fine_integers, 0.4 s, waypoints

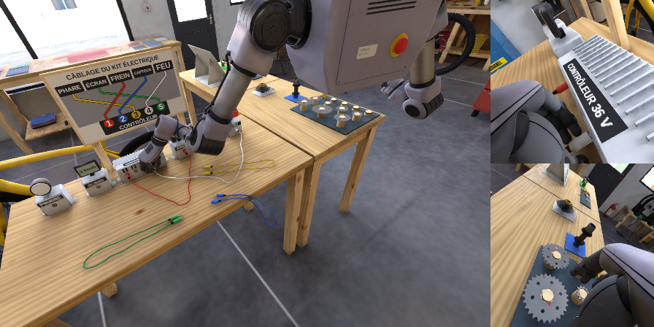R 400 -330 214, 0 2 -100, 100 0 0, 96, tips 15 -12 123, 26 105 124, 5 106 125, -16 106 122, -40 102 103. L 393 625 40, 11 3 -99, 28 -96 0, 21, tips 15 -29 124, 22 -65 125, 5 -65 125, -11 -40 66, -27 -37 60. Base. Camera -501 462 672, 74 -22 -63, -35 -94 -7
40002,-33028,21408,-22111,-22047,-225,9600,1503,-1206,12306,2592,10543,12444,500,10633,12532,-1610,10618,12174,-3972,10202,10319,39291,62495,4015,-30942,-4354,-1833,2140,1496,-2875,12431,2210,-6532,12515,500,-6498,12522,-1129,-3988,6592,-2701,-3749,5970,0,0,0

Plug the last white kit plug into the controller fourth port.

40003,-33030,21409,-22110,-22048,-224,9600,1499,-1201,12307,2592,10539,12445,500,10631,12533,-1610,10615,12175,-3972,10200,10320,39300,62472,4036,-30940,-4350,-1829,764,1497,-3623,12433,2182,-5835,12516,500,-5629,12527,-1154,-4025,6521,-2729,-3743,5980,5,1,-1
